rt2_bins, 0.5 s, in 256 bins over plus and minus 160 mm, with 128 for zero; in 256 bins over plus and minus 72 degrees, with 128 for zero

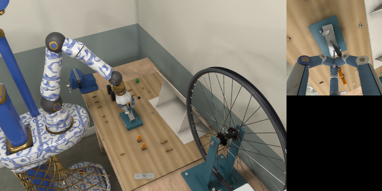R 446 -121 132, 20 -3 -98, 61 -78 15, 1, tips 0 -8 132, 7 4 132, -8 4 132. Base. Camera 127 -1099 1140, 29 69 -66, 90 -42 -4

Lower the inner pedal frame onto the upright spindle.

0 133 126 130 132 137 131 255 128 130 127 127 127 127 130 127 127 128 128 128
